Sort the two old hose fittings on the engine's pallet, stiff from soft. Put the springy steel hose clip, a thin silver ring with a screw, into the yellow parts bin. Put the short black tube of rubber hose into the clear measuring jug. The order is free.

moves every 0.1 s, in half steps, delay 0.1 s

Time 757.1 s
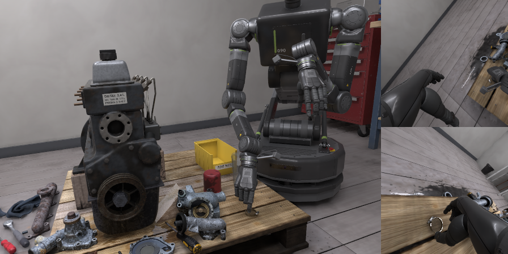C514 R549631461500600500466500406034t515513625i515580626m506544574r490540566l479539559e549545553 L600544471500600506509494599096t515512623i521394624m504394625r487393622l472396602e653547519

R503528503
R501516502
hold
hold
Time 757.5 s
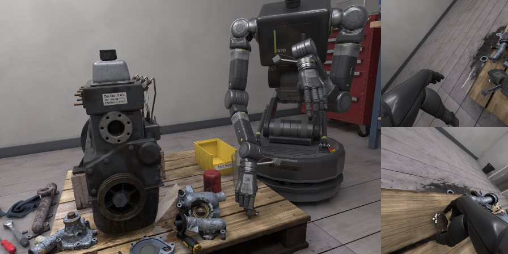C514 R550637461500600500466500406037t515511625i515582626m506544574r490540566l479539559e552544550 L600544471500600506509494599096t515512623i521394624m504394625r487393622l472396602e653547519

Ri500501500
hold
Rt500505500i500496500
Rt500505500
Ri500495500
Rt500504500i500494500
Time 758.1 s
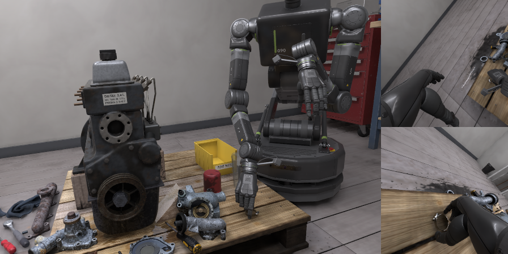C514 R550637461500600500466500406032t515515625i515580626m506544574r490540566l479539559e552544550 L600544471500600506509494599096t515512623i521394624m504394625r487393622l472396602e653547519

Rt500504500
Rt500504500i501494500
Rt500504500i501493500
Rt500504500i500493500
Rt500505500i500492500
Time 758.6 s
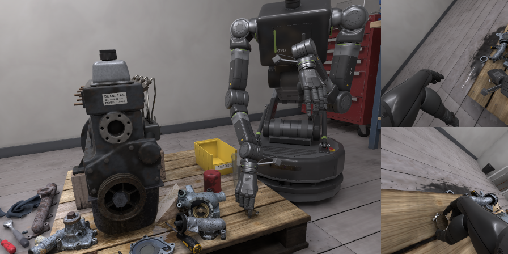C514 R550637461500600500466500406025t515519625i515574626m506544574r490540566l479539559e552544550 L600544471500600506509494599096t515512623i521394624m504394625r487393622l472396602e653547519

Rt500503499i500494499
Rt500508498i501490497m500500498r500500498l500500499
Rt501514497i502485496m500500497r500500497l501500497
R499490503t501515497i502485496m500500497r500500497
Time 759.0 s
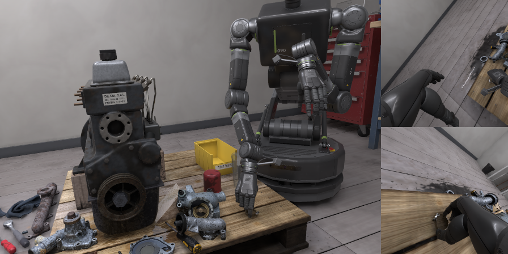C514 R550637461500600500466500406023t515520624i515572626m506544573r490540566l478539559e552544550 L600544471500600506509494599096t515512623i521394624m504394625r487393622l472396602e653547519

R500470500t501515497m500500497r500500497l501501497
R499440498m500500497r500500497
R502414499m500500497r500500497l500500498e468502541
R502394504t501515497m500500497r500500497l500500498e462500543
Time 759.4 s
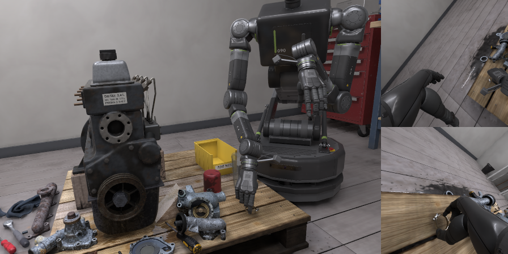C514 R550632461500600500466500406022t515521624i515571625m506544569r490540562l479540555e550545553 L600544471500600506509494599096t515512623i521394624m504394625r487393622l472396602e652547519

R500382504e462498539
R497382517m500500497r500501497l500501498e464496542
R488388536500498500500e457494552
R479408562500490500500
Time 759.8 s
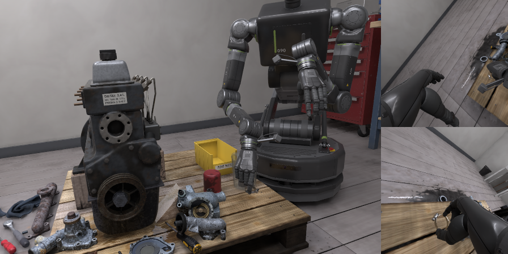C514 R549610462500600500466500406022t515521624i515571625m506544566r490540559l479540553e543545562 L600544471500600506509494599096t515512623i521394624m504394625r487393622l472396602e653547519

R468434586500478500500m500501498r500501499l500501499
R463462604502470499500
R460482612502470499500
R460494616500472500500r500501499
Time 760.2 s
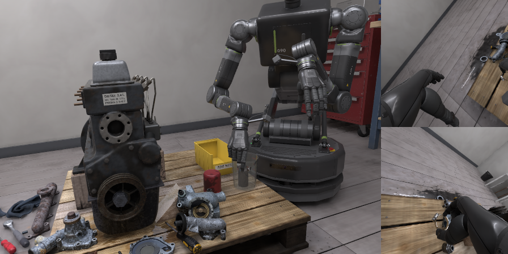C514 R544597477499600500478500403022t515521624i515571625m506545563r490542557l478541552e530541578 L599544471500600506509494599096t515512623i521394624m504394625r487393622l472396602e653547519

R462498616500472500500
R466498616500474500500
R469498617500474500500
R474500619502474499500
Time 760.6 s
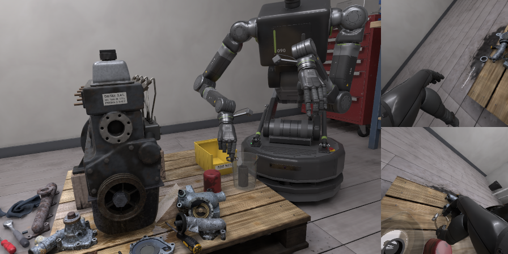C514 R536596500499600500497500400022t515521624i515571625m506545563r490542556l478542551e515527597 L599544471500600506509494599096t515512623i521394624m504394625r487393622l472396602e653547519

R478500619502472499500
R485498618500472500500
R490498620500472500500
R496498620500474500500
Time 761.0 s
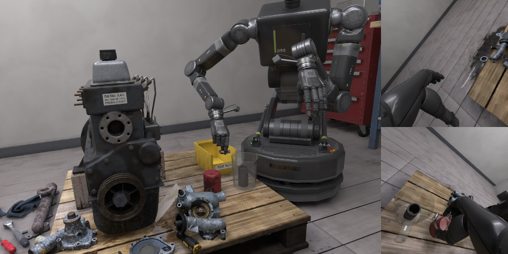C514 R532596526499600500517500402022t515521624i515571625m506545563r490542556l478542551e503503612 L599544471500600506509494599096t515512623i521394624m504394625r487393622l472396602e653547519

R499498621502474499500
R502498624502474499500
R502498622501474502500
R503500621501474502500
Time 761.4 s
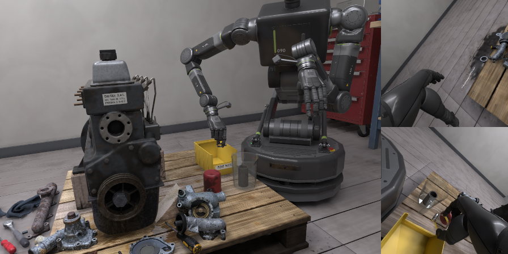C514 R531596549500600500534500406022t515521624i515571625m506545563r490542556l478542551e501488620 L599544471500600506509494599096t515512623i521394624m504394625r487393622l472396602e653547519

R503500619500474500500
R503508600502478499500
R502524563502486499500
R501528528
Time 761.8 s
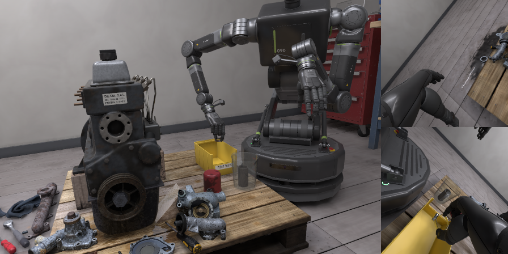C514 R531597569500600499548499412022t515521624i515571625m506545563r490542556l478542551e503481624 L599544471500600506509494599096t515512623i521394624m504394625r487393622l472396602e653547519

R500518509
R502504504t500515497r499501499
hold
hold
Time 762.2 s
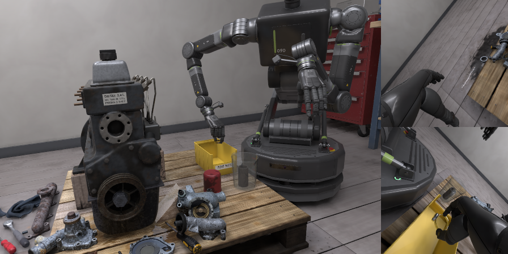C514 R531601572500600500550500413022t515521624i515571625m506545563r490543556l478542551e504483624 L599544471500600506509494599096t515512623i521394624m504394625r487393622l472396602e653547519

R500516500
R498540501
R498570501
R500588500
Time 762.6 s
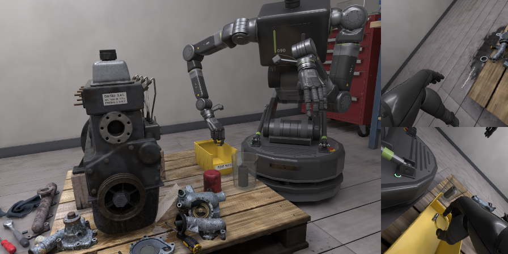C514 R531606572500600500550500413022t515521624i515571625m506545563r489543556l478542551e505487624 L599544471500600506509494599096t515512623i521394624m504394625r487393622l472396602e653547519

R500600500
R500602500
R500588500
R502568499
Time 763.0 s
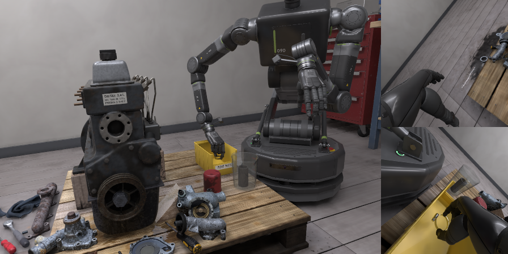C514 R531626572500600500550500413022t515521624i515571625m506545563r489543556l478542551e510503620 L599544471500600506509494599096t515512623i521394624m504394625r487393622l472396602e653547519

R500548500
R500534500
R500518500
hold
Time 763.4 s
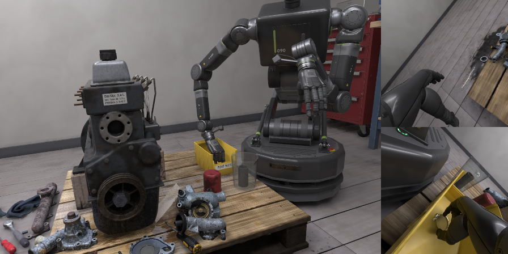C514 R531635572500600500550500413022t515521624i515571625m506545563r489543556l478542551e514513616 L599544471500600506509494599096t515512623i521394624m504394625r487393622l472396602e653547519

hold
hold
Rt500508499i501493499
Rt500499500i500499500
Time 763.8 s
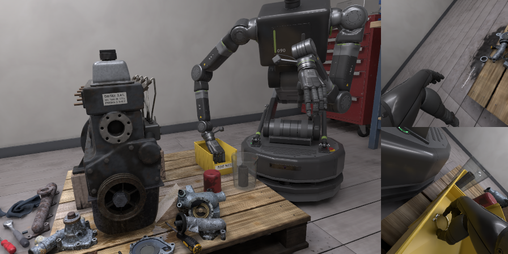C514 R531636572500600500550500413022t515521624i515571625m506545563r489543556l478542551e515514616 L599544471500600506509494599096t515512623i521394624m504394625r487393622l472396602e653547519

Ri500501500
Rt500499500i500501500
Rt500499500i500502500
Rt500497500i500503500
Rt500492500i500509500m500499504r500498504l500499502
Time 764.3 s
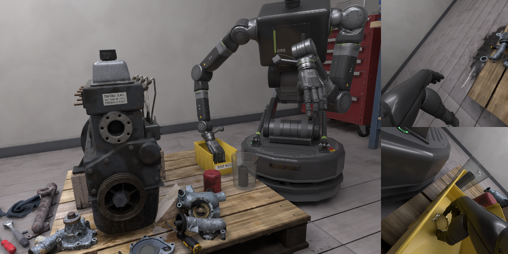C514 R531636572500600500550500413026t514519624i515573625m506545563r489543556l478542551e515514616 L599544471500600506509494599096t515512623i521394624m504394625r487393622l472396602e653547519

Rt500490500i500511500m500499506r500499503l501497503
Rm500500506r500498507l501498505
Rm500500506l501499503
Rt501499500m500499505r500500504
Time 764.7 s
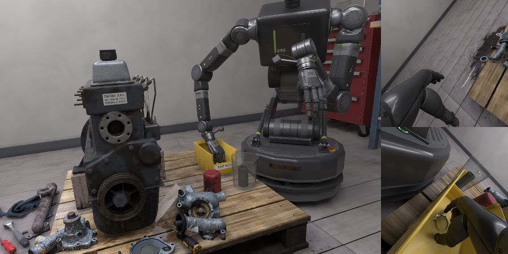C514 R531636572500600500550500413040t514509625i515584625m506544568r490541560l478539555e515514616 L599544471500600506509494599096t515512623i521394624m504394625r487393622l472396602e653547519

Rm500499504r500500502l500500502
R500486500r500500502
R500466500
R500436500r500500502l501500502
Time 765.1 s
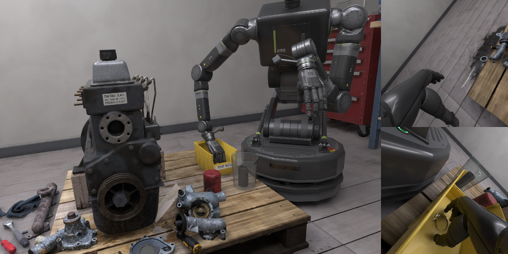C514 R531635572500600500550500413041t515508624i515585625m506543574r490541564l478539558e515514616 L599544471500600506509494599096t515512623i521394624m504394625r487393622l472396602e653547519

R501410502
R501390502
R501380502
R502382499
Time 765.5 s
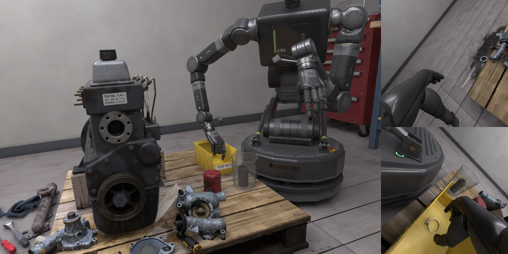C514 R531617572500600500550500413041t515508624i515585625m506543574r490541566l479539559e507495622 L599544471500600506509494599096t515512623i521394624m504394625r487393622l472396602e653547519

R502392499
R502406499
R500418500
R500430500
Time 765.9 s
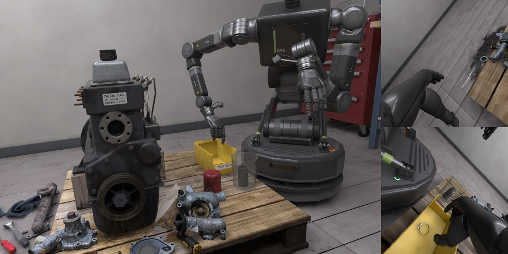C514 R531599572500600500550500413041t515508624i515585625m506543574r490541566l479539560e503481624 L599544471500600506509494599096t515512623i521394624m504394625r487393622l472396602e653547519

R501454502
hold
hold
hold
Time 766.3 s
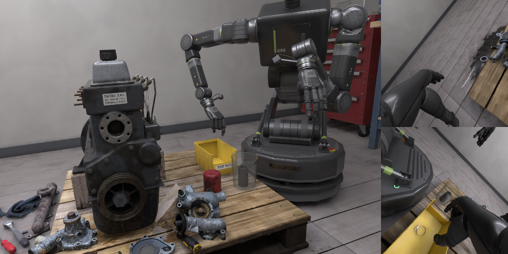C514 R531589572500600500550500413041t515508624i515585625m506543574r490541566l479539560e502473625 L600544471500600506509494599096t515512623i521394624m504394625r487393622l472396602e653547519

hold
hold
hold
hold
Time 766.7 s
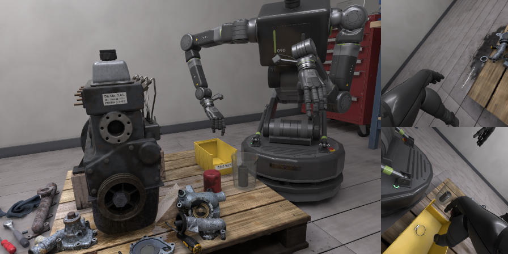C514 R531589572500600500550500413041t515508624i515585625m506543574r490541566l479539560e502473625 L599544471500600506509494599096t515512623i521394624m504394625r487393622l472396602e653547519

hold
hold
hold
hold
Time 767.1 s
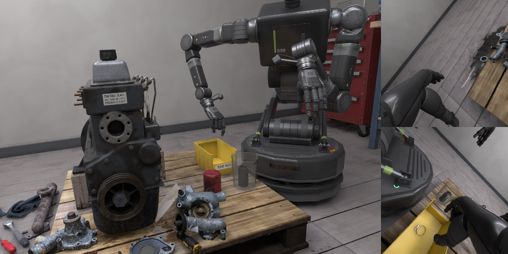C514 R531589572500600500550500413041t515508624i515585625m506543574r490541566l479539560e502473625 L599544471500600506509494599096t515512623i521394624m504394625r487393622l472396602e653547519

done
